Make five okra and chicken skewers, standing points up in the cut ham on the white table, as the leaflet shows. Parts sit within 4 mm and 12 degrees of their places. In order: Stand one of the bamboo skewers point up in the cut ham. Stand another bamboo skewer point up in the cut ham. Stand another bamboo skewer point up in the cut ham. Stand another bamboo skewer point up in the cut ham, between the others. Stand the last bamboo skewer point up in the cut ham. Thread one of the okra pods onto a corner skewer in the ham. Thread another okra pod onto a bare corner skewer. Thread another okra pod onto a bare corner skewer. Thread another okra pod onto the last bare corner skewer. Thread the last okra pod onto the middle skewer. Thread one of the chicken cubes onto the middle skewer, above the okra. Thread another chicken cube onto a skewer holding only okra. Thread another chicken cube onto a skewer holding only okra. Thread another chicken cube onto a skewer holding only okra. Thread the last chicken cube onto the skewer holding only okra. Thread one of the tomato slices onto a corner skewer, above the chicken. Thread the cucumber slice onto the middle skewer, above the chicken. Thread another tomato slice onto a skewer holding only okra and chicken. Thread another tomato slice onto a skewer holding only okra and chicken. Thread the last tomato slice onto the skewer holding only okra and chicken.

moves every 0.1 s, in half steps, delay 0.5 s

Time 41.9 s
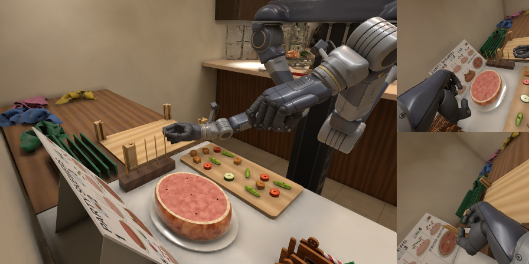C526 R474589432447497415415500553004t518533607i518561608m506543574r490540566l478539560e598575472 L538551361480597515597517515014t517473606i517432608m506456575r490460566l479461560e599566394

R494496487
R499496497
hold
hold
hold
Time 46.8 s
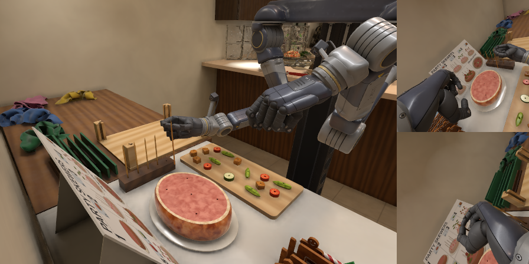C526 R481567400475479406403500526000t518539606i519552608m506545563r490542556l478542551e589580476 L538551361480597515597517515014t517473606i517432608m506456575r490460566l479461560e599566394

R535506413502472501500
R529508428502476501500
R522506446502484501500
R514504469502490501500
hold
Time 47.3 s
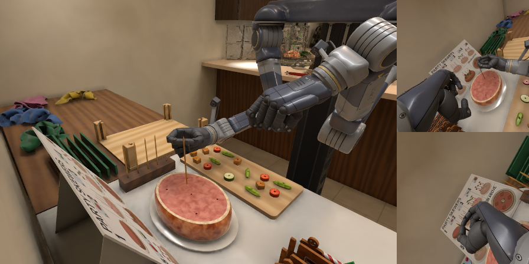C526 R493567373501481402400500499000t518539606i519552608m506545563r490542556l478542551e579581471 L538551361480597515597518515014t517473606i517432608m506456575r490460566l479461560e599566394

hold
R501498503
hold
hold
R497506497
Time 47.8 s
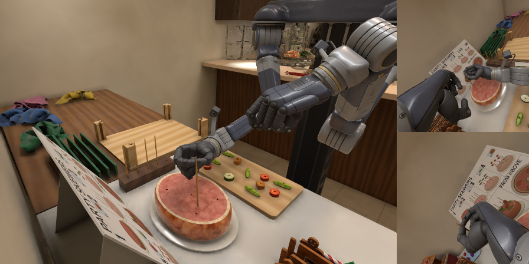C526 R501569355520482404402500480000t518539606i519552608m506545563r490542556l478542551e573576462 L538551361480597515597518515014t517473606i517432608m506456575r490460566l479461560e599566394

R492512493
R495512496
R498512499
R501510503
R501510503
hold
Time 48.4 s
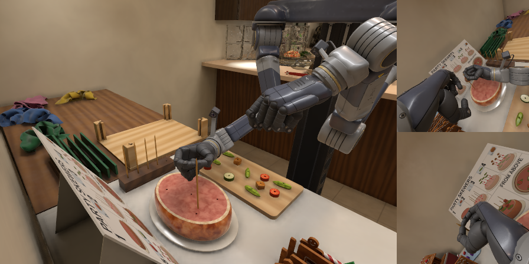C526 R500570354520483404402500480000t518539606i519552608m506545563r490542556l478542551e572576461 L538551361480597515597517515014t517473606i517432608m506456575r490460566l479461560e599566394

hold
hold
R504504506497500501500
R507510509494500504500
R505514508494500504500
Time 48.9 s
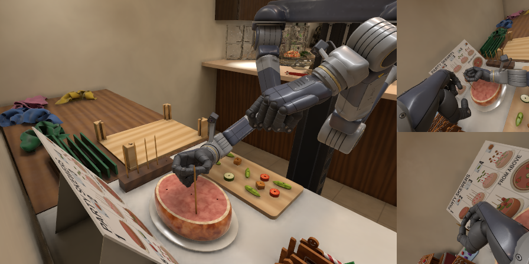C526 R499574353520483404402500480000t518539606i519552608m506545563r490542556l478542551e571575459 L538551361480597515597518515014t517473606i517432608m506456575r490460566l479461560e599566394

R504516506496500505500
R502520505
R502520505
R501510503498500499500
R501502503
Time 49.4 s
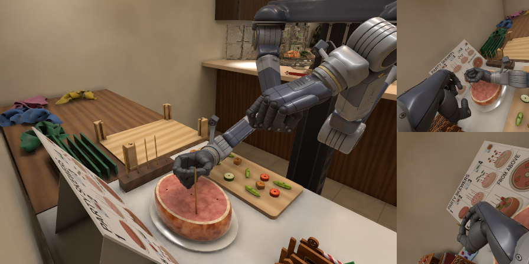C526 R500575354520481404402498480000t518539606i519552608m506545563r490542556l478542551e572575459 L538551361480597515597518515014t517473606i517432608m506456575r490460566l479461560e599566394

R501498503
hold
Rt500503499r500501500
Rt500501499i500498499r500501500
Rt500499500i500501500r500499500
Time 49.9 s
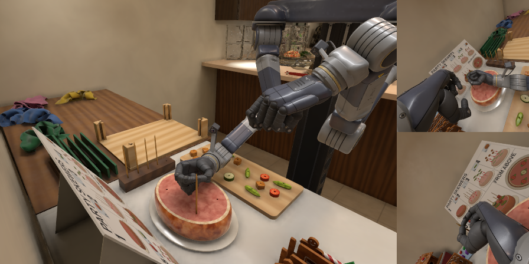C526 R500580354521479404402496480000t518539606i519552608m506545563r490542556l478542551e571574458 L538551361480597515597517515014t517473606i517432608m506456575r490460566l479461560e599566394

Rt500498500i500502500r500499500
Rt500496500i499504500
Rt500494500i499508500m500500502r500499502l500499501
Rt500496500m500500504r500497503l501498505
Rm500498507r500499506l501499504
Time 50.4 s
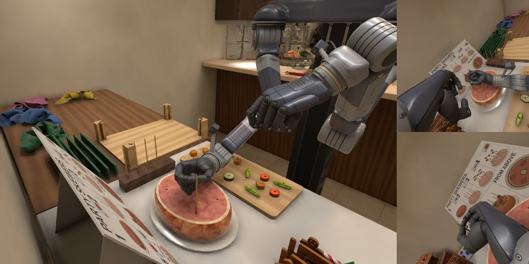C526 R500580354521479404402496480000t518538606i519552608m506545563r490543556l478542551e571574458 L538551361480597515597517515014t517473606i517432608m506456575r490460566l479461560e599566394

Rm500498508l501498504
Rm500499507r500500503l500499504
Rm500500502r500500502l500499504
Rm500500502r500500502
Rm500500502r500500502
